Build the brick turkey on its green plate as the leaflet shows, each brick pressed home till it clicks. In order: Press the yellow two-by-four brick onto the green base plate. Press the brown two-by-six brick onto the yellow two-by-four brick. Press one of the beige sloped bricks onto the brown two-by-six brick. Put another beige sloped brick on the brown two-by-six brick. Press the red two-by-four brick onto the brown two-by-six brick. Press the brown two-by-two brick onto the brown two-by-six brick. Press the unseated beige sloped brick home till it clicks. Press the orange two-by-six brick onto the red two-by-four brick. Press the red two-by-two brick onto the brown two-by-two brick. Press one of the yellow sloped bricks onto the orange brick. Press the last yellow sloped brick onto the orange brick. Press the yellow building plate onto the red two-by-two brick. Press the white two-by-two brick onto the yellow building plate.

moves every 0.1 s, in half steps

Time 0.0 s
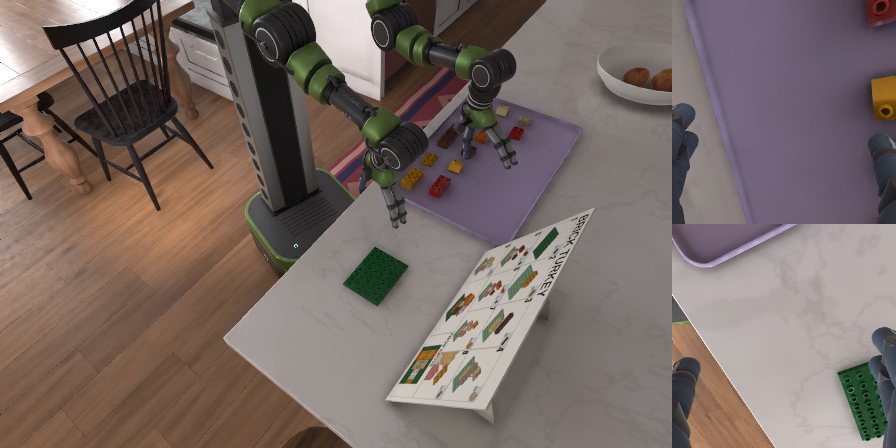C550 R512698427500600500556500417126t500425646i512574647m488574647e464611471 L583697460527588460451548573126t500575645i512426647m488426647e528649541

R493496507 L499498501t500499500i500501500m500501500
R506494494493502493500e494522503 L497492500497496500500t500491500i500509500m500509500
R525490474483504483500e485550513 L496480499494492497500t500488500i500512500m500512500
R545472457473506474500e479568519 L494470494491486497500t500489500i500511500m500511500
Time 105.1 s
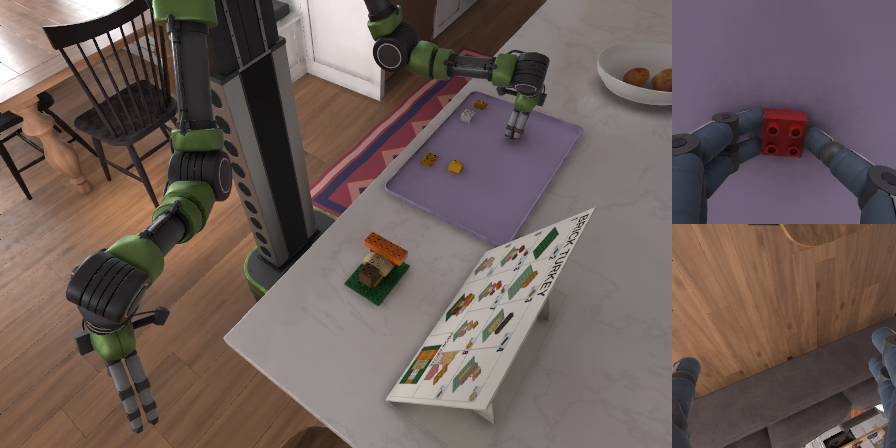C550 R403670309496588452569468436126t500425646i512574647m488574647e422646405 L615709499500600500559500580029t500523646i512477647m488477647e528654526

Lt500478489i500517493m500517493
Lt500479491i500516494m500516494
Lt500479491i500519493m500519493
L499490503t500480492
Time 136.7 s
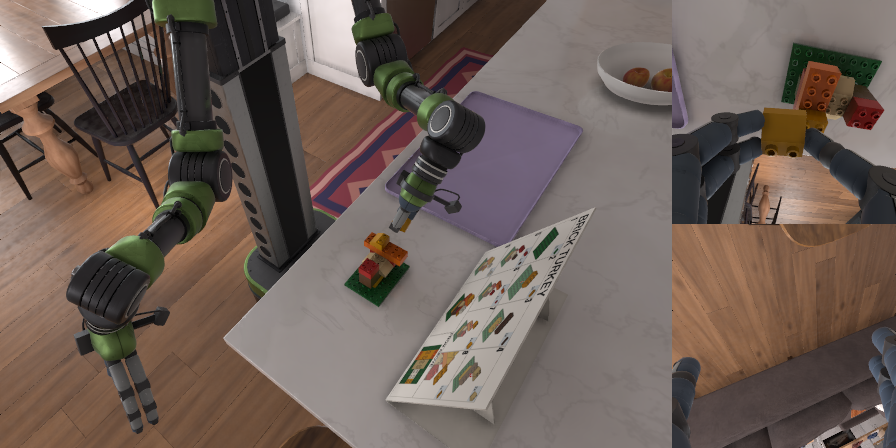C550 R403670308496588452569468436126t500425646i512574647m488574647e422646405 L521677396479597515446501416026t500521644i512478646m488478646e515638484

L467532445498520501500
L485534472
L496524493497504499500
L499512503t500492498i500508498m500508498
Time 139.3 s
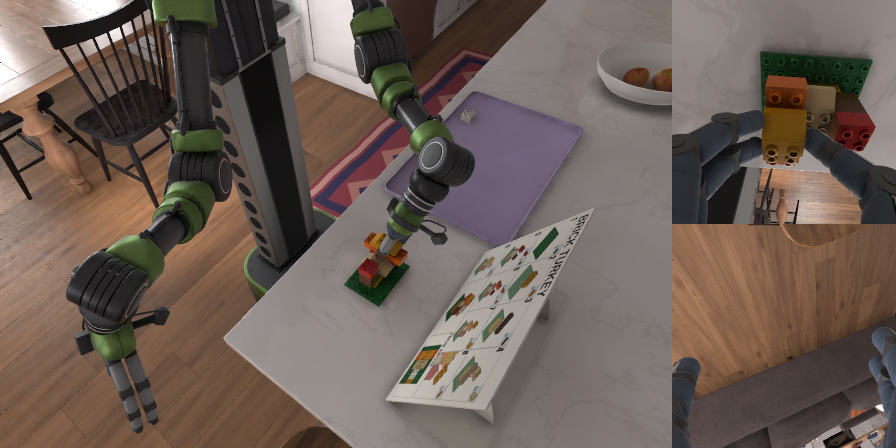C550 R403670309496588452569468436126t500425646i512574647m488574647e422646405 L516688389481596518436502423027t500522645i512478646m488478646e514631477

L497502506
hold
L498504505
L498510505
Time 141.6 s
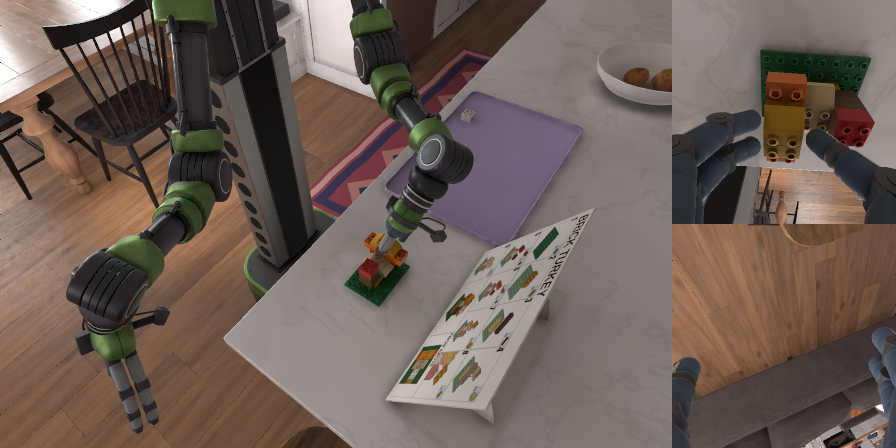C550 R403670309496588452569468436126t500425646i512574647m488574647e422646405 L516687390481597517436501423035t500526645i512474646m488474646e514632478

L506446524499500498500i500497500
L515446549498500496500m500498500
L529456582497498495500
L540470610496498493500t500501500m500499500
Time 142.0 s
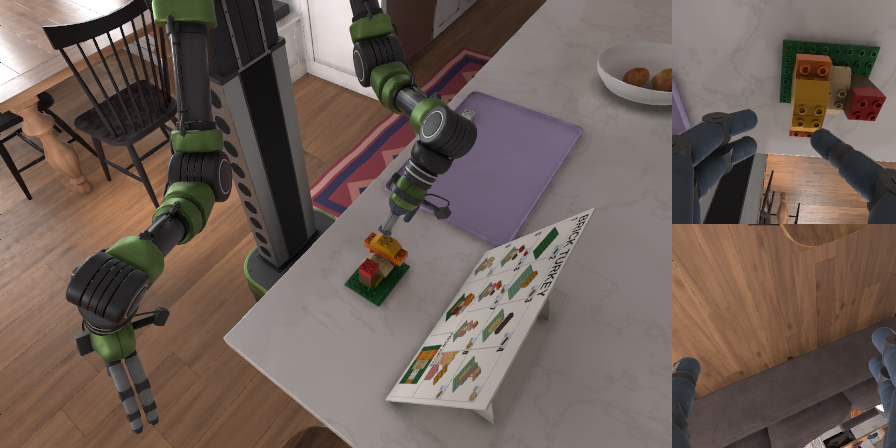C550 R403670308496588452569468436126t500425646i512574647m488574647e422646405 L518679396483597515436501423040t500529645i512472646m488472646e514637483

L546486630495498491500i500499501
L549496635495498491500
L549508635495498491500
L549516635496496493500
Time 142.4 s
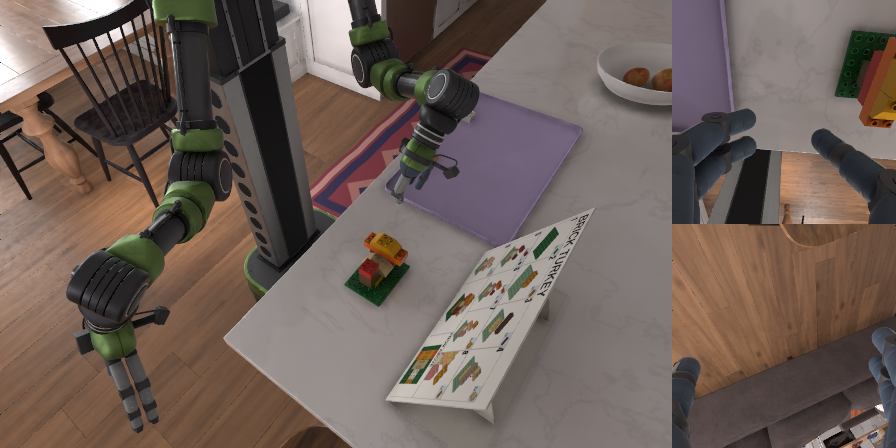C550 R403670309496588452569468436126t500425646i512574647m488574647e422646405 L527678420488599511438501422042t500530645i512470647m488472646e513650501

L548524633496496493500
L548530633496498493500
L547536632495498491500
L546540630497498490500
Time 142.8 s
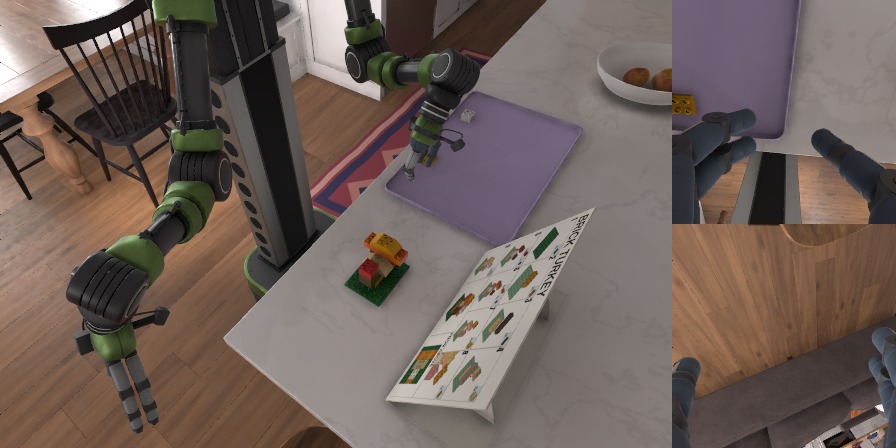C550 R403670309496588452569468436126t500425646i512574647m488574647e422646405 L536683442492599507439501421042t500530645i512470647m488471646e510658519

L545544628497498490500
L545544628495498491500
L545548628495498491500
L542550623495496491500
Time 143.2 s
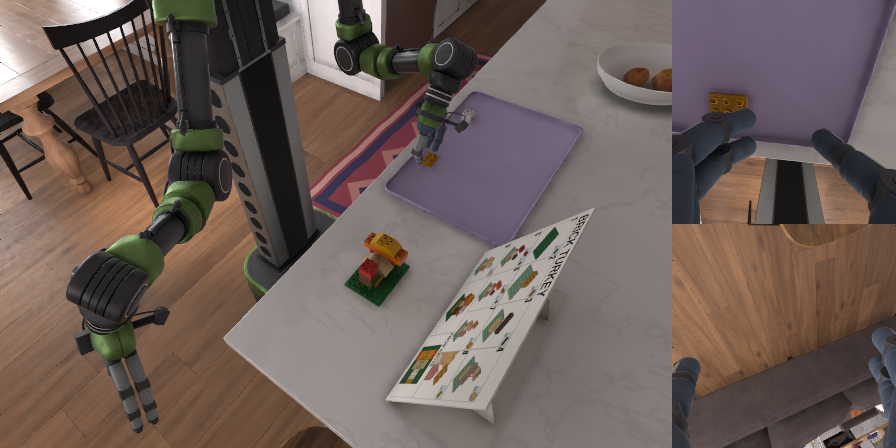C550 R403670309496588452569468436126t500425646i512574647m488574647e422646405 L544691464497600504440502420042t500530645i512470647m488471646e502662536

L539554609498496492500
L530554588498498492500
L521550559
L511544533498500496500
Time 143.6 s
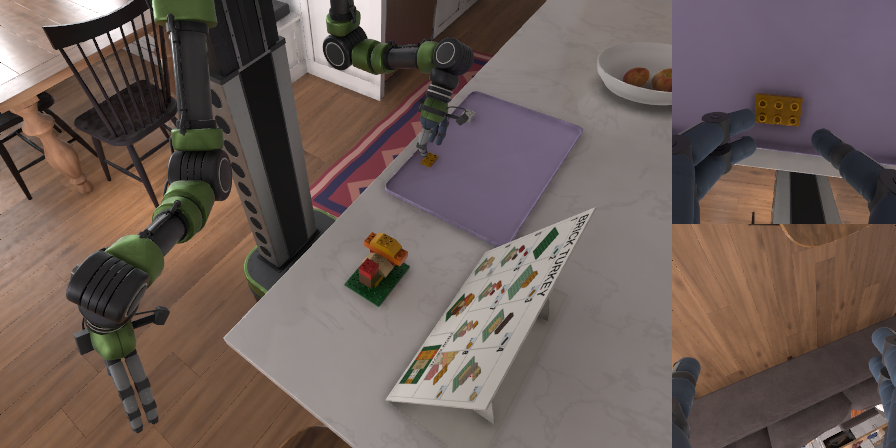C550 R403670309496588452569468436126t500425646i512574647m488574647e422645405 L549700478501600503441503419042t500530645i512470647m488471646e495662545

L505528513
hold
L499504503
hold
hold
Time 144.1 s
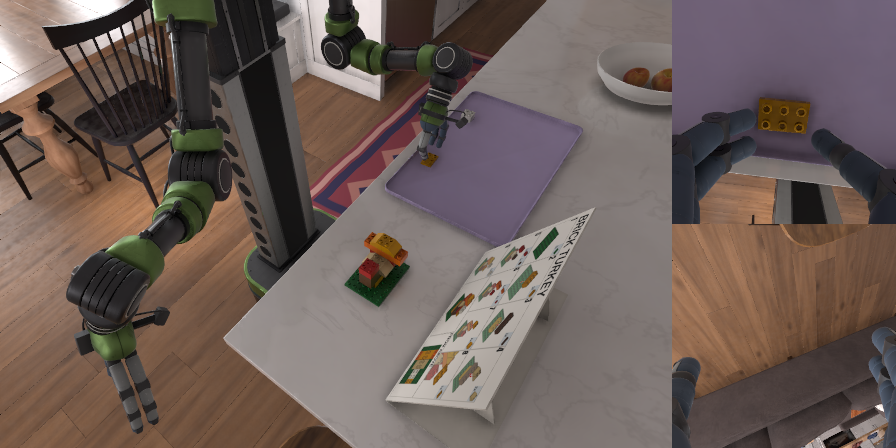C550 R403670309496588452569468436126t500425646i512574647m488574647e422645405 L549703478502600502442503419042t500530645i512470647m488471646e493662546

hold
hold
L502514504t500499500i500502499m500501500
L502530504t500494499i500506499m500505499
L503536505t500499500i500502499m500501500
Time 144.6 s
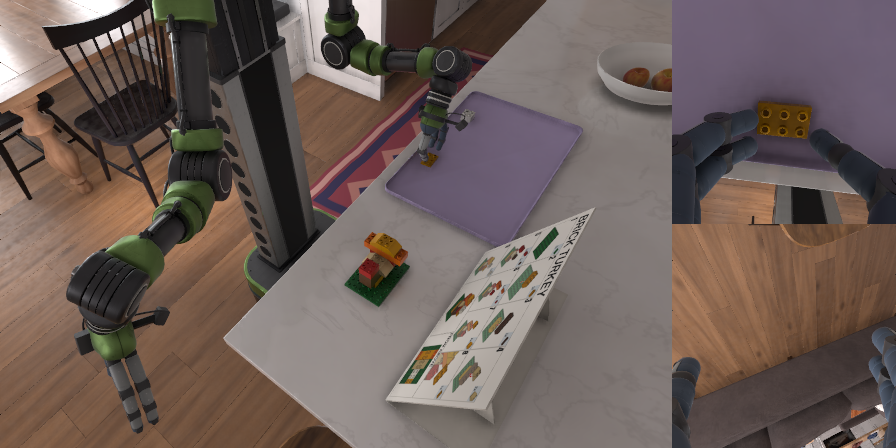C550 R403670309496588452569468436126t500425646i512574647m488574647e422646405 L550706479501600502442503419037t500527645i512474646m488474646e493662546

L500528504t500493499i500506499m500506499
L502516504t500501501i500499501m500499501
hold
hold
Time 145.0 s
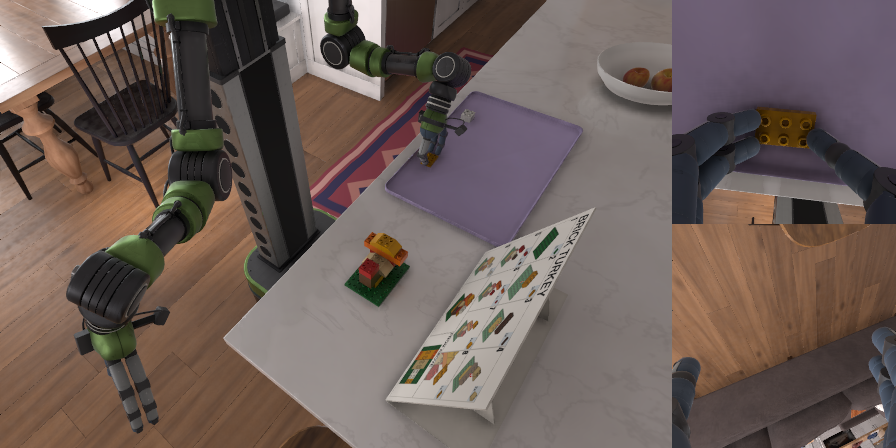C550 R403670309496588452569468436126t500425646i512574647m488574647e422646405 L550709479502600502442503419037t500527645i512473647m488474647e493662546

Li500499500
Lt500501500
Lt500496500i500505500m500504500
Lt500495500m500505500
Lt500495500i500505500m500505500
Lt500495500i500506500m500505500
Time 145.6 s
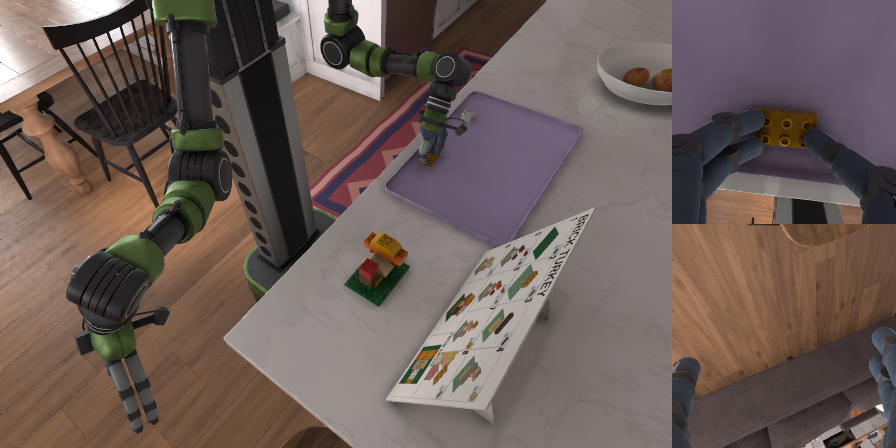C550 R403670309496588452569468436126t500425646i512574647m488574647e422646405 L550709479502600502442503419030t500524646i512477647m488477647e493662546

Lt500495500i500501500m500505500
Lt500498499i500502499m500502499
Lt500495498i500504498m500503498
Lt500493498i500507498m500506498
L499500503t500493498i500507499m500506499
L499494503t500493498m500507499
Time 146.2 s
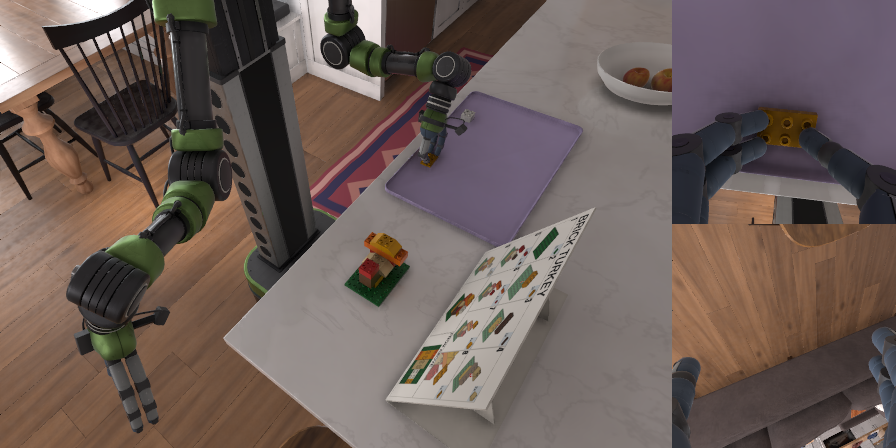C550 R403670309496588452569468436126t500425646i512574647m488574647e422646405 L550709479502600502442503419024t500520645i512480646m488480646e493662546

L499486503
L499474503i500507498
L498462501
L494448489
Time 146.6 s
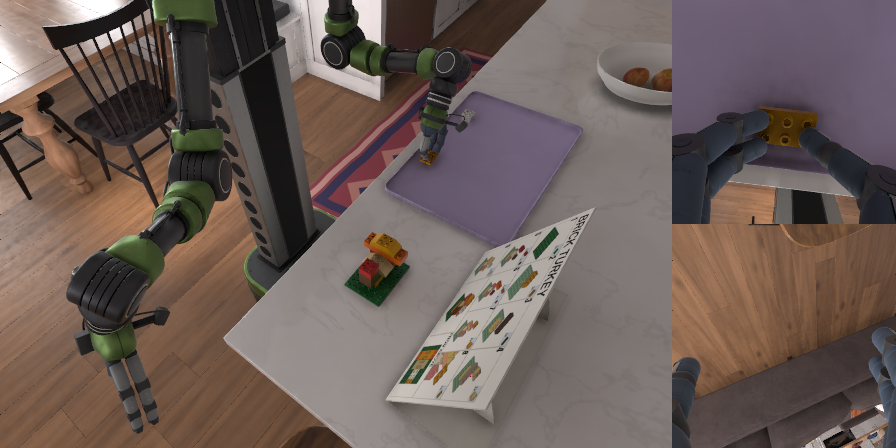C550 R403670309496588452569468436126t500425646i512574647m488574647e422646405 L550705479502600502442503419023t500520645i512480647m488480647e493662546

L487436475
L473432446
L460436419500502500500
L451444399
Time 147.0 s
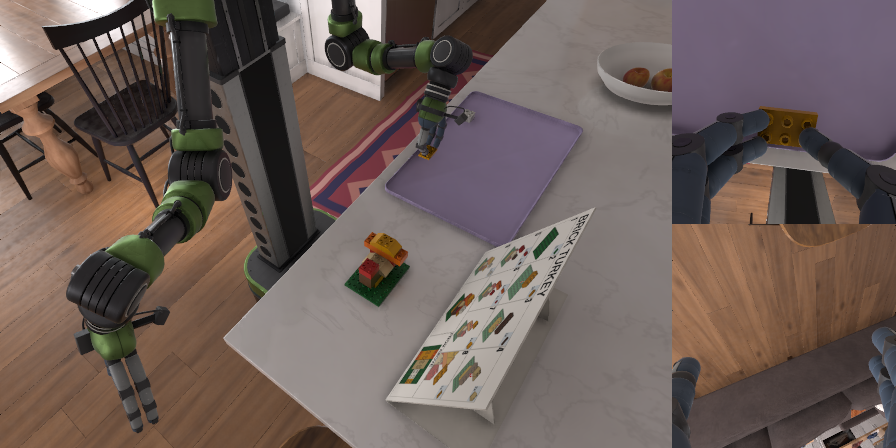C550 R403670309496588452569468436126t500425646i512574647m488574647e422646405 L546695471502600502441503419023t500520645i512480647m488480647e497662543

L446452390500502500500
L443458388
L443462388
L443462388498502501500
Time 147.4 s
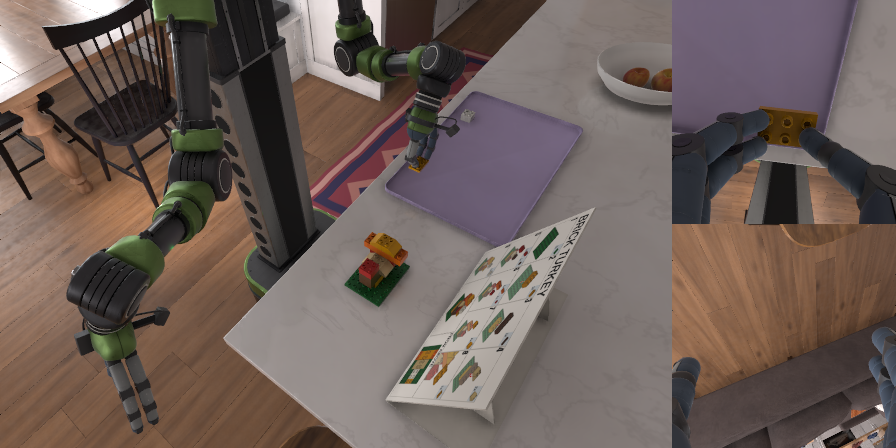C550 R403670308496588452569468436126t500425646i512574647m488574647e422646405 L537687451502600503441504420023t500520645i512480647m488480647e503661532

L443464388
L444464385
L444464385
L444466385
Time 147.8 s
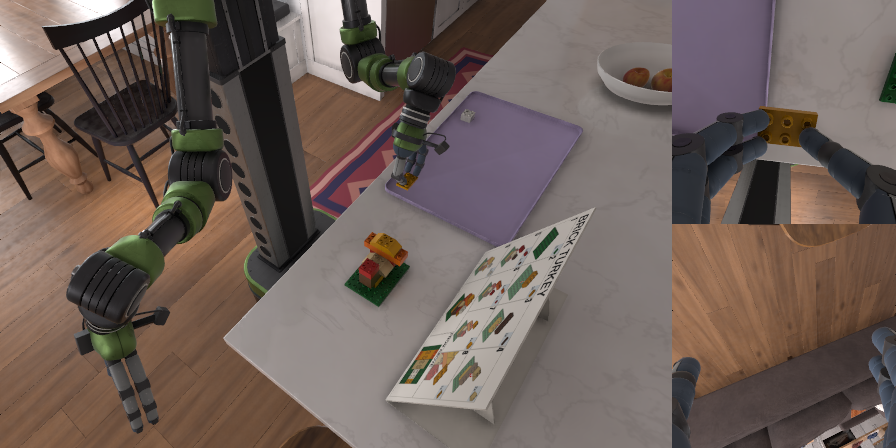C550 R403670309496588452569468436126t500425646i512574647m488574647e422646405 L527681431502600503440504420023t500520645i512480647m488480647e506658518

L442468386498502501500
L444474385
L444478385
L444484385
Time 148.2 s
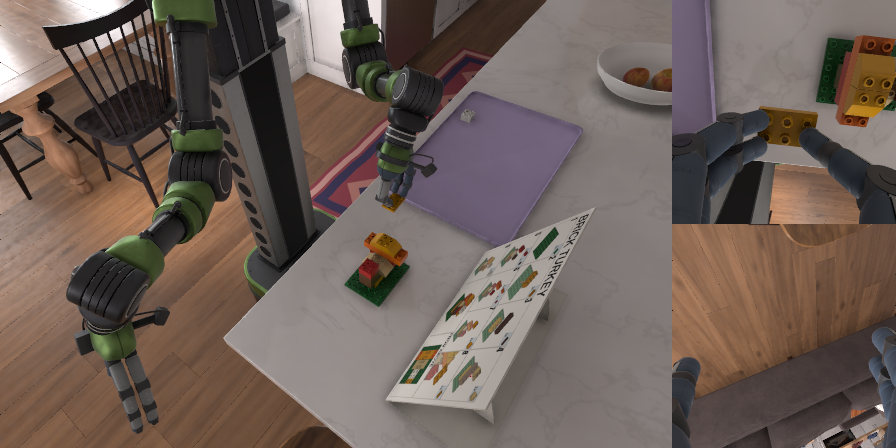C550 R403670308496588452569468436126t500425646i512574647m488574647e422646405 L517677411502600503439504420023t500520645i512480647m488480647e506651501

L441488384
L441494384497502499500
L444502385
L449512398
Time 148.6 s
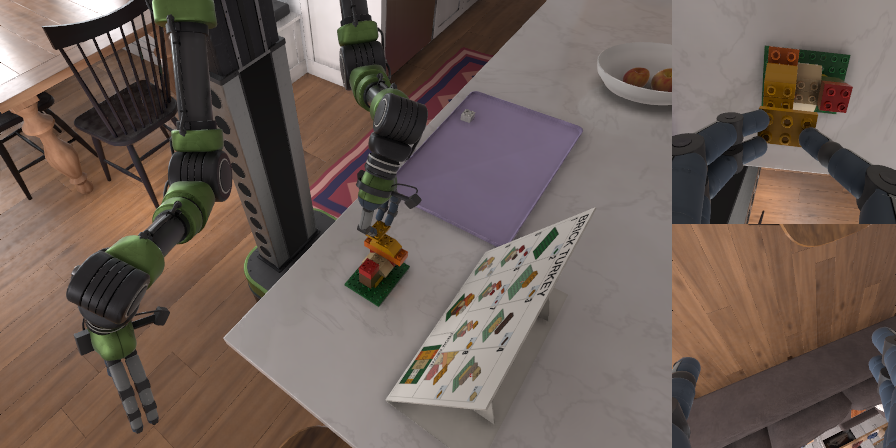C550 R403670308496588452569468436126t500425646i512574647m488574647e422646405 L509675393502600503439504421023t500520645i512480647m488480647e504641486

L458522416
L473532446
L488534474
L497526495
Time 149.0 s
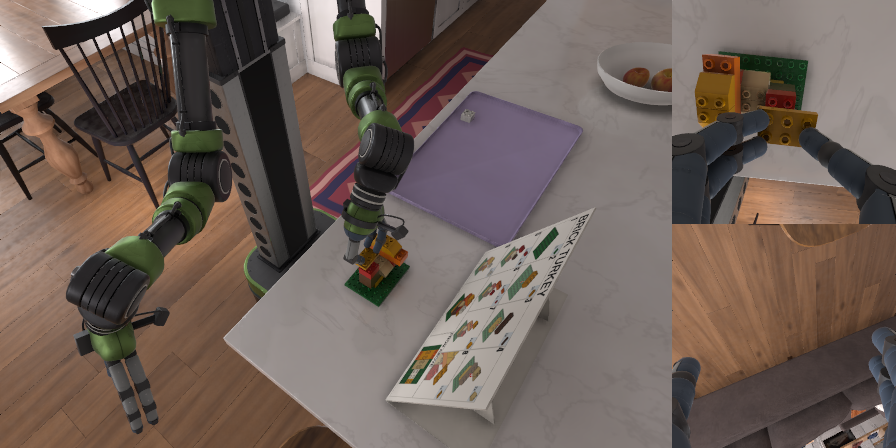C550 R403670308496588452569468436126t500425646i512574647m488574647e422646405 L501680378502600503439504421023t500520645i512480647m488480647e502633477

hold
hold
hold
hold
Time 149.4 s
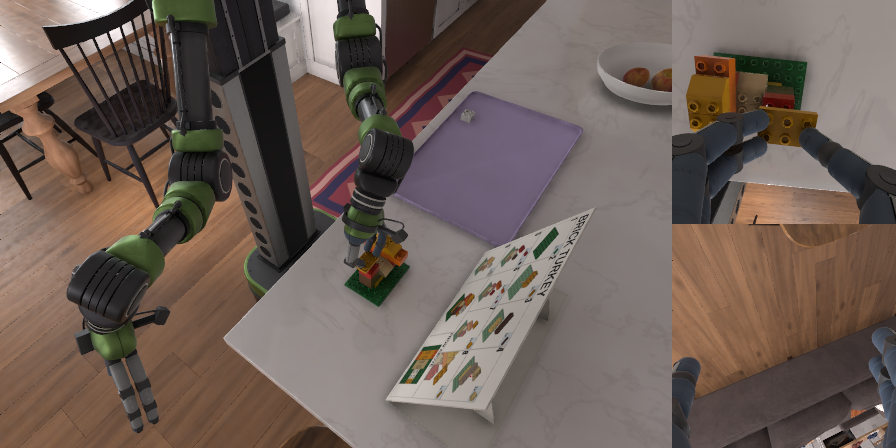C550 R403670309496588452569468436126t500425646i512574647m488574647e422646405 L502682378502600502439503421023t500520645i512480647m488480647e502634477

L500510504
L501522506500498500500
L502528508
L501522506
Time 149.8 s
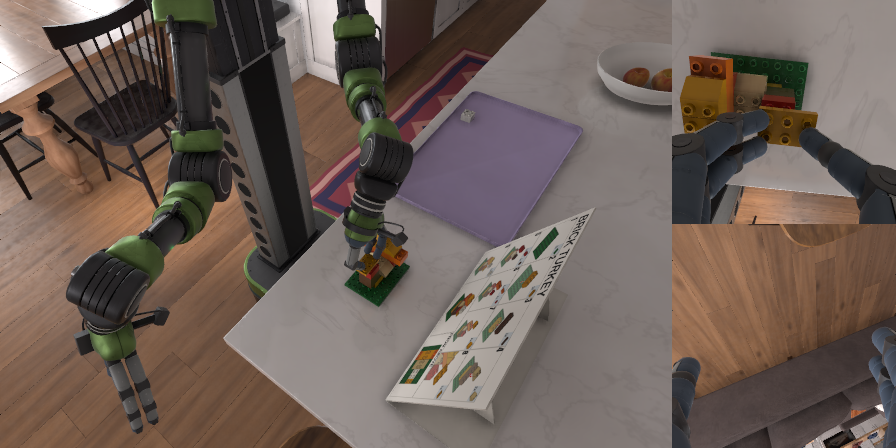C550 R403670308496588452569468436126t500425646i512574647m488574647e422646405 L502685378502600502439503421023t500520645i512480647m488480647e502634477

L500512504
hold
hold
hold
L500502504
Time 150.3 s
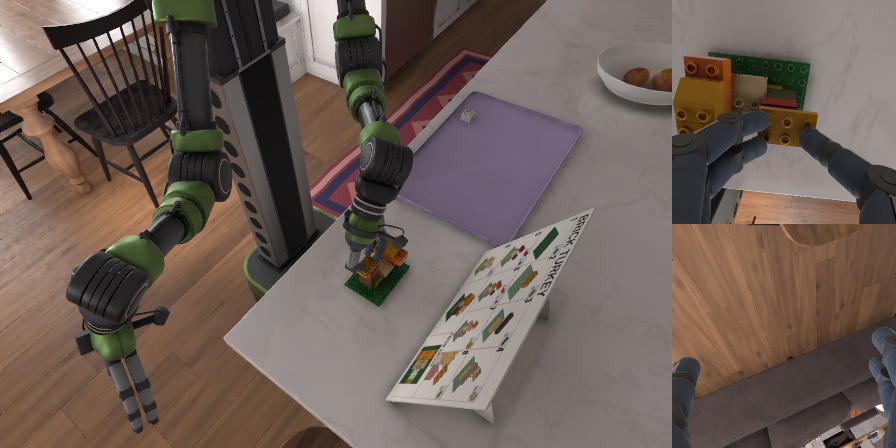C550 R403670308496588452569468436126t500425646i512574647m488574647e422646405 L502687378502600502439503420023t500520645i512480647m488480647e502634478

L500506504
L500512504
L499516503
L499518503
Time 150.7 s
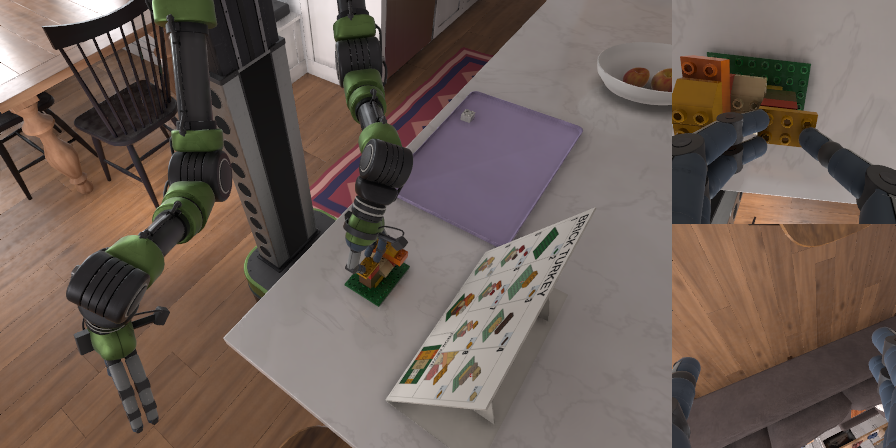C550 R403670309496588452569468436126t500425646i512574647m488574647e422646405 L502688378502600502439503421023t500520645i512480647m488480647e502634478

L499520503
L499518503
hold
L500506504
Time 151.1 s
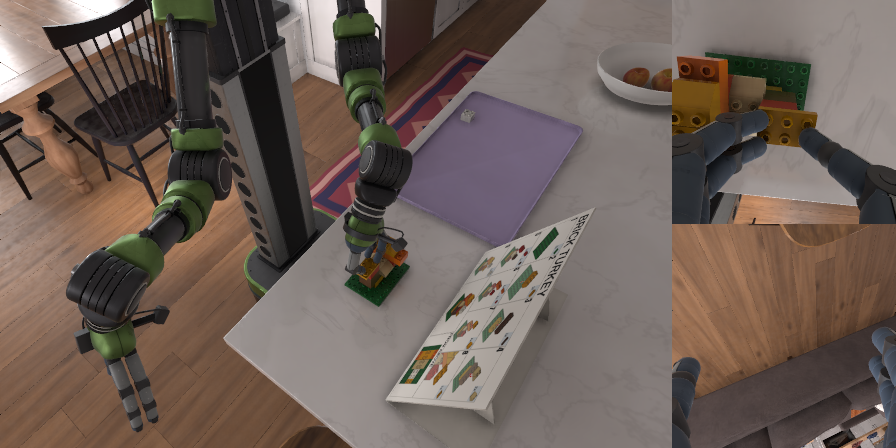C550 R403670309496588452569468436126t500425646i512574647m488574647e423646405 L502689378502600502439503420024t500520645i512480647m488480647e502634477

L500500504
L500498504
hold
hold
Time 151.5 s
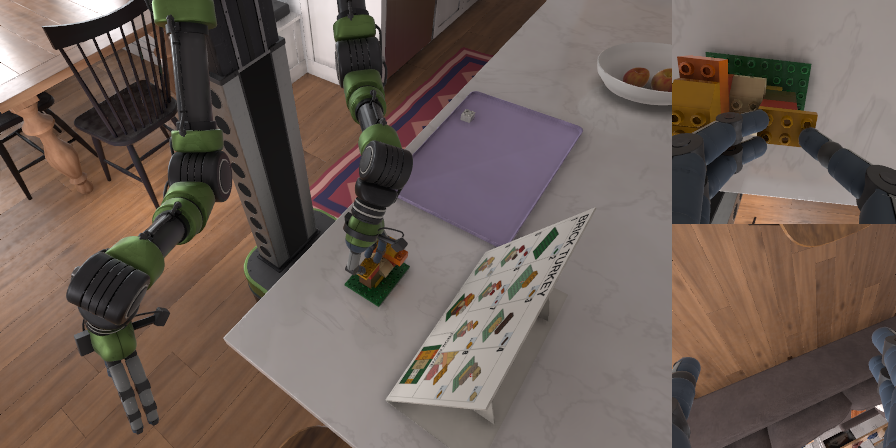C550 R403670308496588452569468436126t500425646i512574647m488574647e422646405 L502689378502600503439503421024t500520645i512480647m488480647e502634478

hold
L499496503t500494498i500505498m500505498
L499494503t500501499i500498499m500498499
L499488503t500509500i500491500m500491500
L499480503t500511500i500489500m500489500
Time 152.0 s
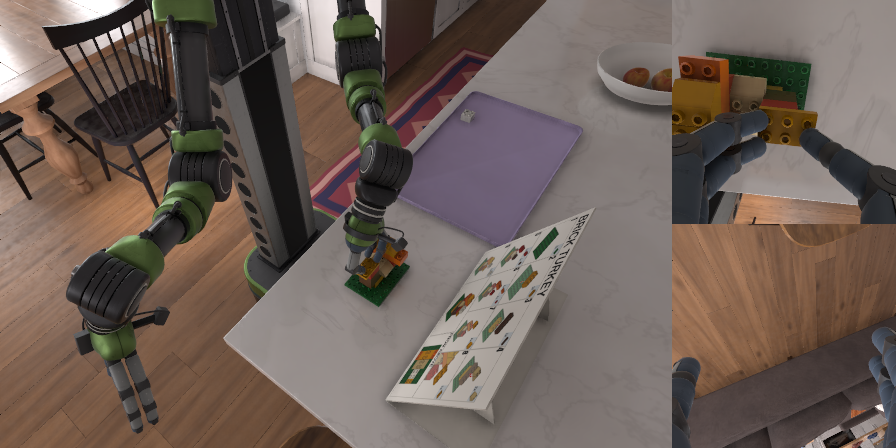C550 R403670308496588452569468436126t500425646i512574647m488574647e422646405 L502688378502600502439503421027t500522645i512478646m488478646e502634478

L500466504t500510501
L502454508
L510444522500492500500
L521446543500484500500
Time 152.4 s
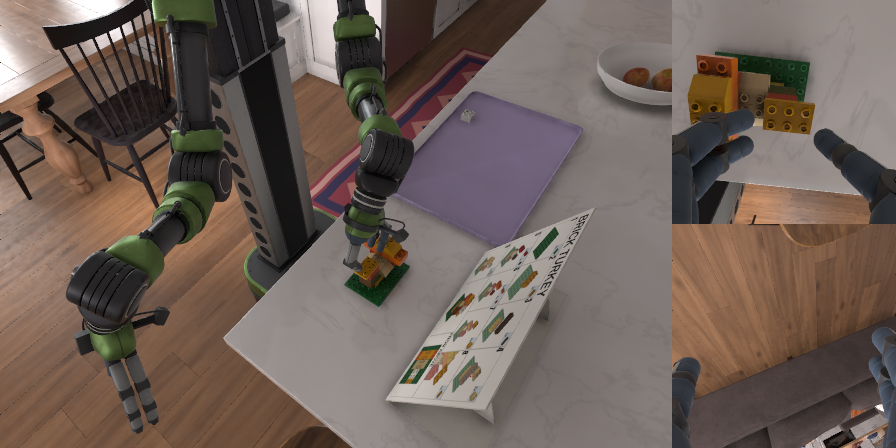C550 R403670308496588452569468436126t500425646i512574647m488574647e422646405 L502682379502600502440503420046t500532645i512469646m488469647e502635478

L540456574500474500500
L555470600500468500500
L565484617500464500500
L567496623500464500500
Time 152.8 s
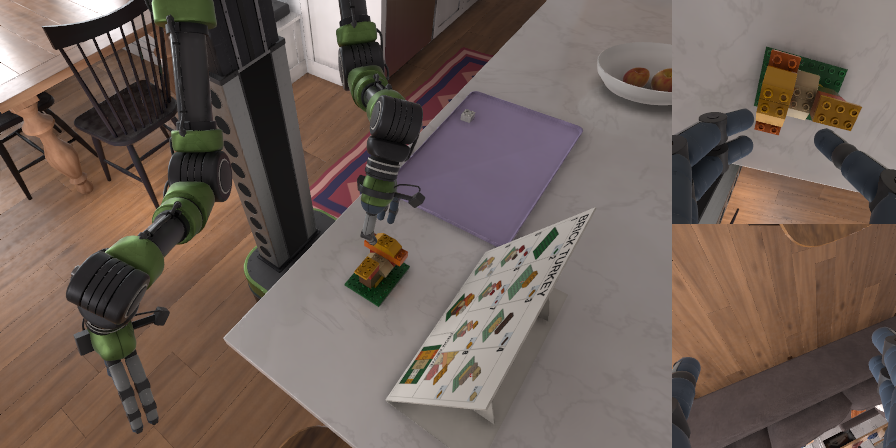C550 R403670309496588452569468436126t500425646i512574647m488574647e422646405 L510676393502600502455502411046t500532645i512469646m488469647e504645490

L568502624500464500500
L567508623501464502500
L567512623501462502500
L567516623502462499500
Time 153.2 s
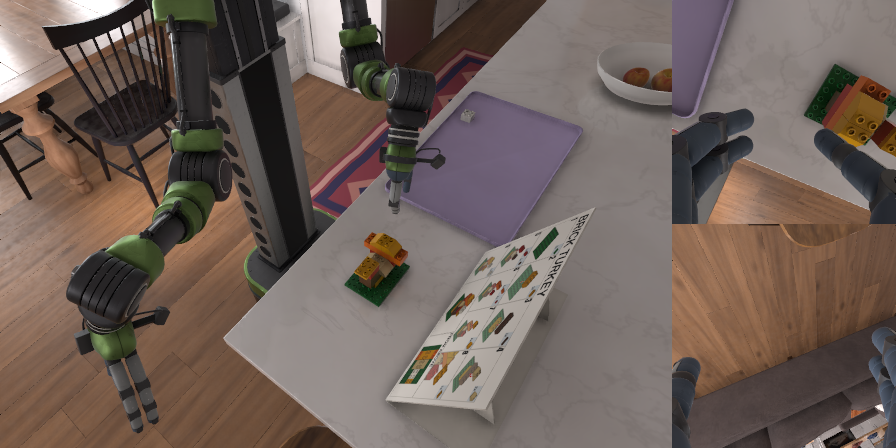C550 R403670309496588452569468436126t500425646i512574647m488574647e422646405 L522677414500600502475502403046t500532645i512469646m488469647e505654507

L569518622502462499500
L569518622502464499500
L569520622500464500500
L567522623500464500500
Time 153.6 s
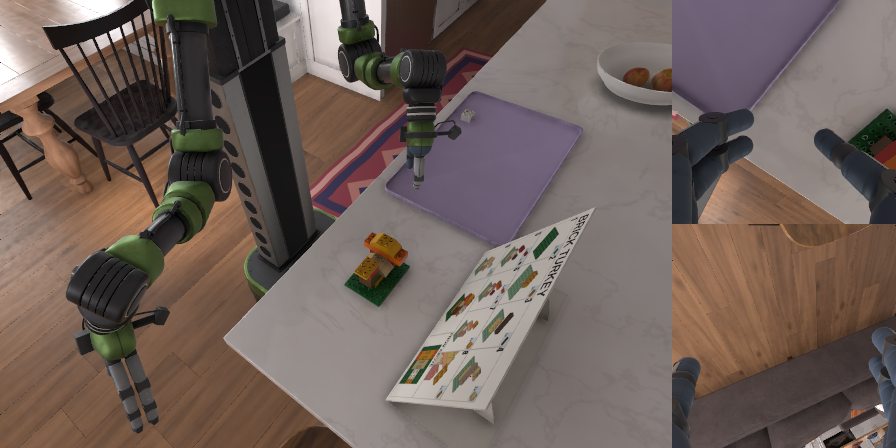C550 R403670309496588452569468436126t500425646i512574647m488574647e422646405 L533679432500600502494502400046t500532645i512469646m488469647e504660524

L566522621500464500500
L566522621500464500500
L566520621502464499500
L566522621501462497500
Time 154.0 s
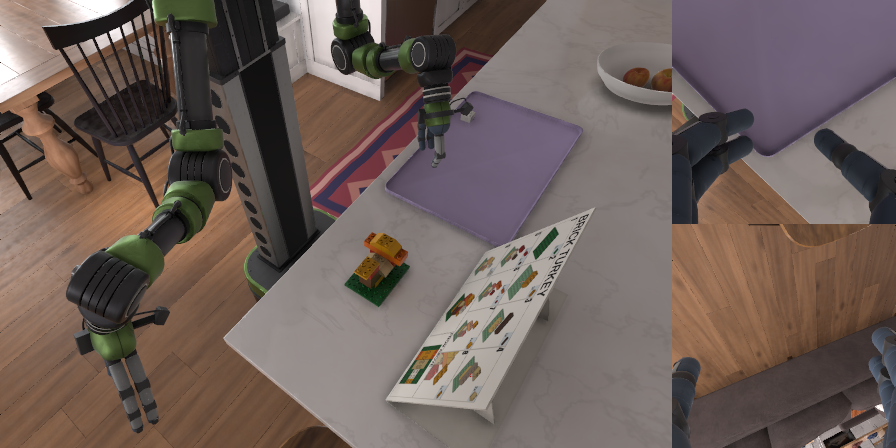C550 R403670309496588452569468436126t500425646i512574647m488574647e422646405 L546684455499600501518501402046t500532645i512469646m488469647e499662538

L566520621501462497500
L567522623499464498500
L567522623500464500500
L568522620500464500500
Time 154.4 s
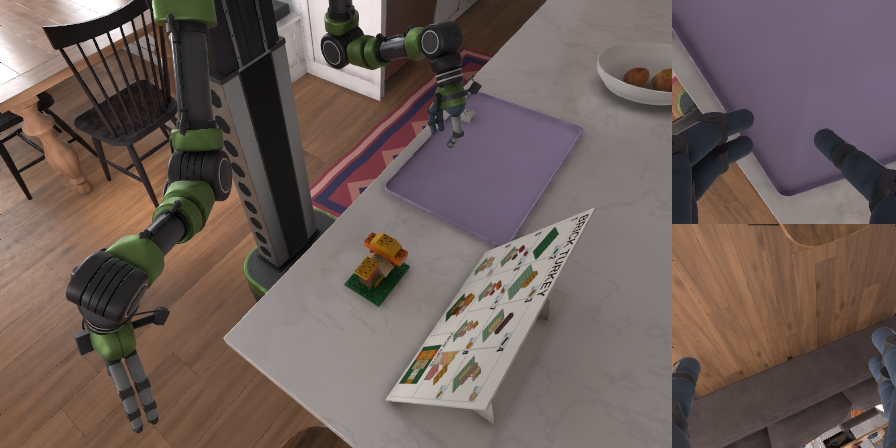C550 R403670309496588452569468436126t500425646i512574647m488574647e422646405 L557687475499600500540501408046t500532645i512469646m488469647e492662547

L568522620502464499500
L566522621501464497500
L566520621501462497500
L567522623501462497500
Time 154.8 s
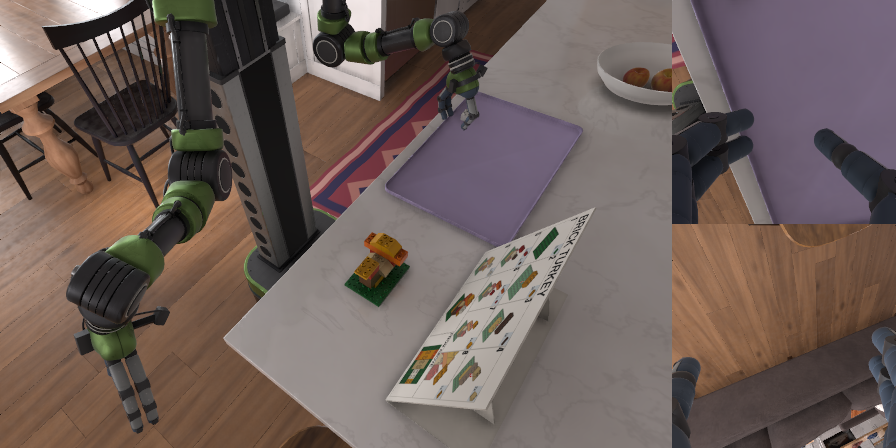C550 R403670309496588452569468436126t500425646i512574647m488574647e422645405 L569691496499600500559500419046t500532645i512469646m488469647e486662549

L569524622502464499500
L567530618502464499500
L560536604502468499500
L550542587501472497500
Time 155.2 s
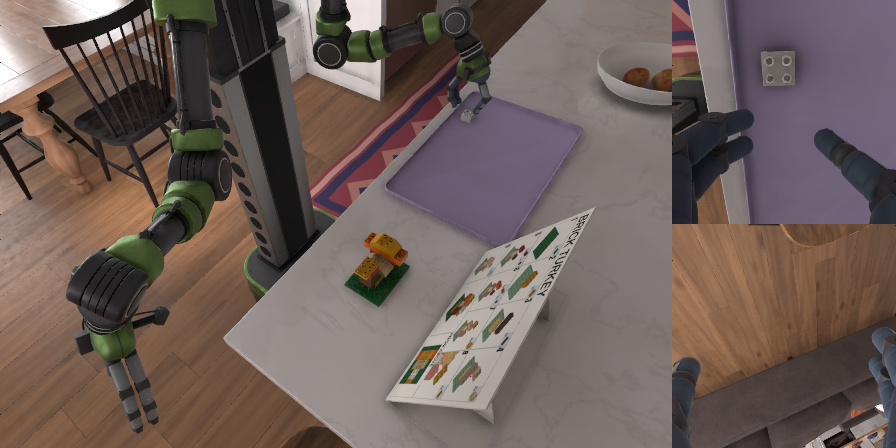C550 R403670309496588452569468436126t500425646i512574647m488574647e422645405 L580696515499600500575500433046t500532645i512469646m488469647e486662546

L535542559501480497500
L518538533502486499500
L506526515
hold
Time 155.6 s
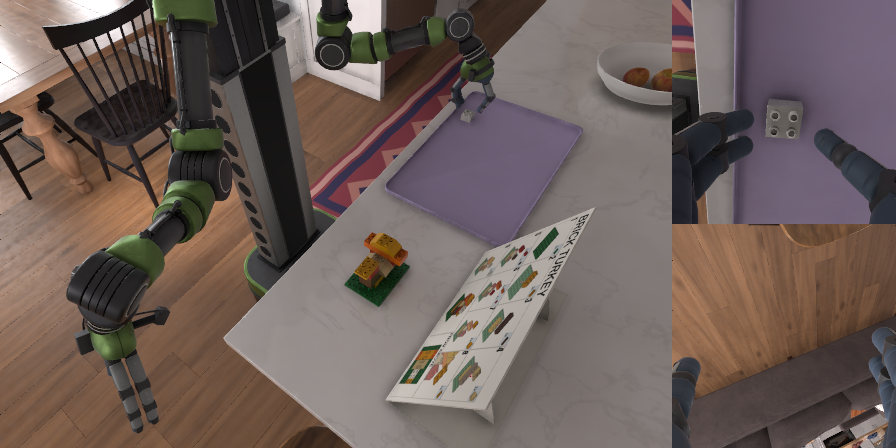C550 R403670309496588452569468436126t500425646i512574647m488574647e422645405 L585703523500600500581500441046t500532645i512469646m488469647e486662546

hold
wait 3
L501500502
L500500500
hold
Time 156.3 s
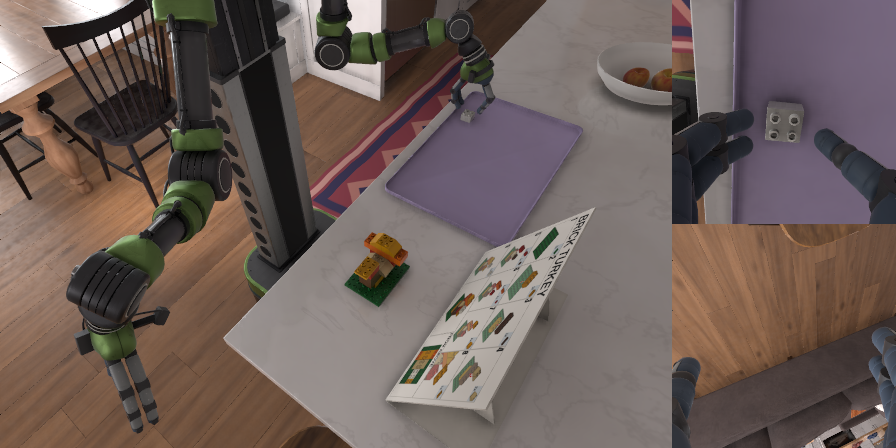C550 R403670309496588452569468436126t500425646i512574647m488574647e422645405 L585703523500600500581500441046t500532645i512469646m488469647e486662546

hold
hold
L499516503497502499500
L499532503
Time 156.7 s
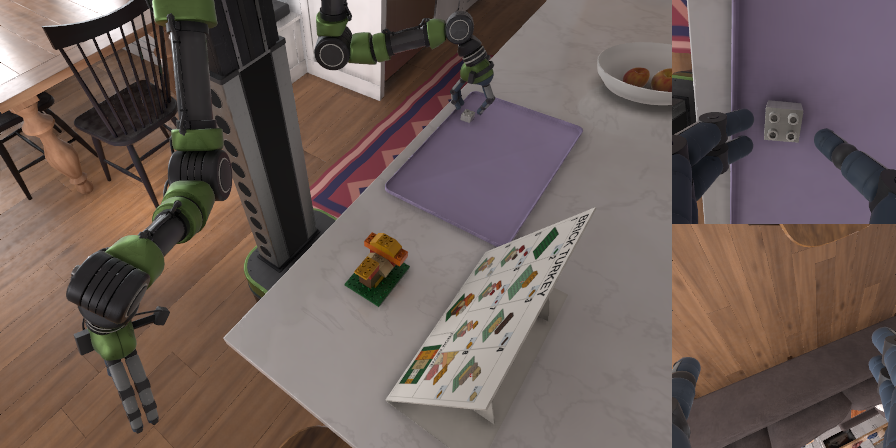C550 R403670309496588452569468436126t500425646i512574647m488574647e422645405 L585704522500600500581500441046t500532645i512469646m488469647e486662546

L499538503500502500500
L499530503
hold
L499506503
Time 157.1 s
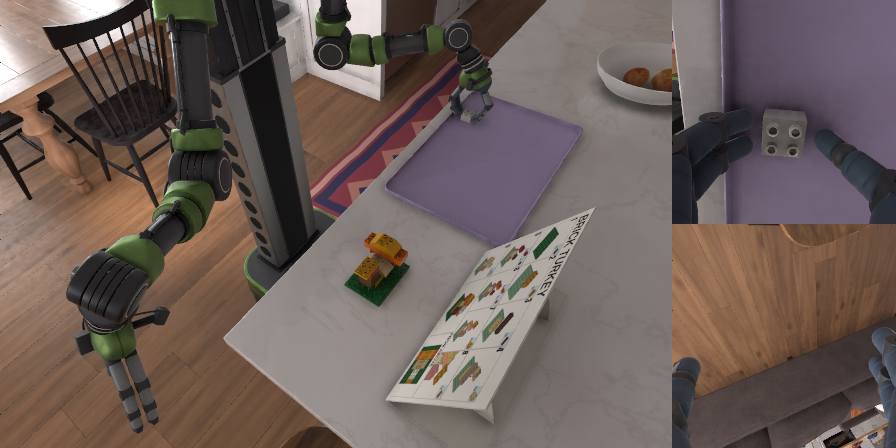C550 R403670309496588452569468436126t500425646i512574647m488574647e422645405 L585709523500600500580500440046t500532645i512469646m488469647e486662546

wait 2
Lt500492500i500508500m500508500
Lt500488500i500512500m500512500
Lt500488500i500512500m500512500
Lt500497499i500502499m500502499
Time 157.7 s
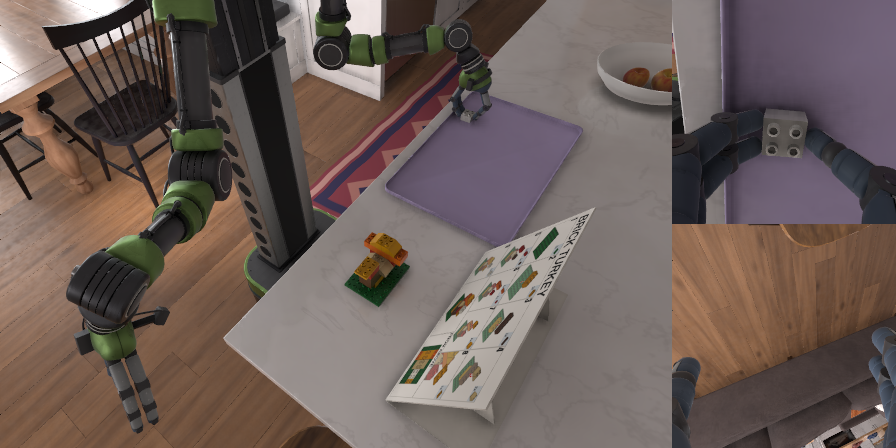C550 R403670309496588452569468436126t500425646i512574647m488574647e422645405 L585709523500600500580500440029t500523646i512478647m488478647e485662546

Lt500491497i500506498m500507498
Lt500482492i500513495m500513495
Lt500478490i500517494m500517494
Lt500479491i500517494m500517494
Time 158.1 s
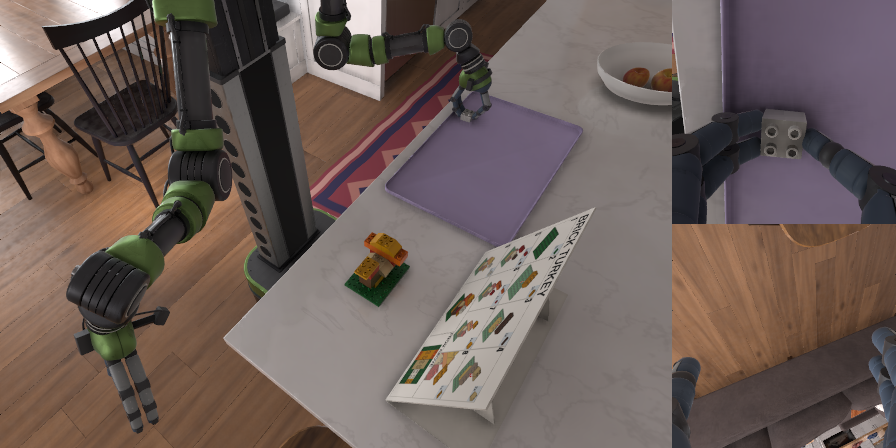C550 R403670309496588452569468436126t500425646i512574647m488574647e422645405 L585709523500600500580500440026t500521644i512478646m488478646e485662546

L499496503i500518494m500519494
L499486503i500519494
L495468496498504501500
L489450483498510501500
